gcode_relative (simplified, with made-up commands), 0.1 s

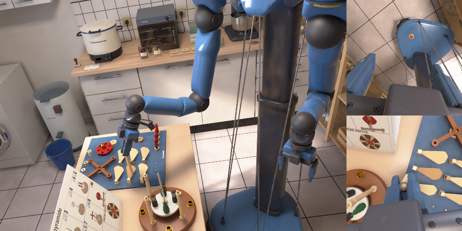R 532 -359 222, 38 -17 -91, -38 -92 1, 13. L 220 235 175, 0 0 -100, 0 -100 0, 94. Base. Camera 1005 470 1008, -56 -60 -57, -65 75 -14

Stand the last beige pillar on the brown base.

T1 G91 G1 X-14.3 Y18.0 Z-0.9 A0.0 B0.1 C0.7 S0.0
